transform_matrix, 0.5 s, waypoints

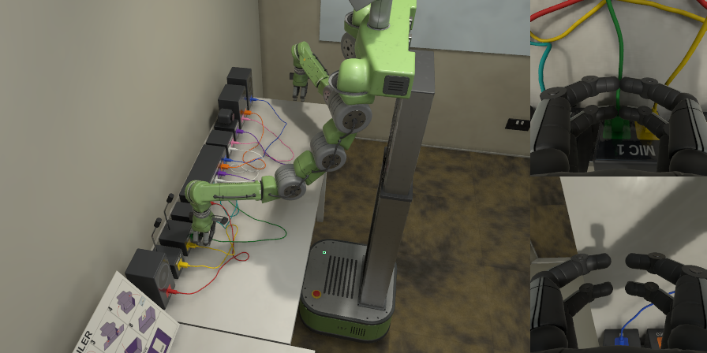R 351 -521 927, 1 0 -100, -1 100 0, 14, tips 19 -15 131, 18 15 131, -18 15 131, -18 -15 131. L 540 372 884, 4 0 -100, -2 100 0, 0, tips 18 8 132, 18 -7 132, -18 -9 130, -18 8 130. Base. Camera 18 1361 2249, 20 -69 -70, -97 -23 -4
right matrix: -1.000 -0.008 0.009 0.351 -0.008 1.000 -0.003 -0.521 -0.009 -0.004 -1.000 0.927; gripper: 0.014; thumb: 0.019 -0.015 0.131; index: 0.018 0.015 0.131; middle: -0.018 0.015 0.131; ring: -0.018 -0.015 0.131
left matrix: -0.999 -0.025 0.044 0.540 -0.025 1.000 -0.004 0.372 -0.044 -0.005 -0.999 0.884; gripper: 0.000; thumb: 0.018 0.008 0.132; index: 0.018 -0.007 0.132; middle: -0.018 -0.009 0.130; ring: -0.018 0.008 0.130
base: 0.000 0.000 0.000

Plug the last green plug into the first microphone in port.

right matrix: -1.000 -0.007 0.005 0.356 -0.007 1.000 -0.003 -0.521 -0.005 -0.003 -1.000 0.925; gripper: 0.015; thumb: 0.019 -0.015 0.130; index: 0.018 0.015 0.130; middle: -0.018 0.015 0.130; ring: -0.018 -0.015 0.130
left matrix: -0.999 -0.020 0.045 0.542 -0.020 1.000 -0.001 0.373 -0.045 -0.002 -0.999 0.886; thumb: 0.018 -0.004 0.123; index: 0.018 0.011 0.119; middle: -0.018 0.008 0.120; ring: -0.018 -0.008 0.120
base: 0.000 0.000 -0.001
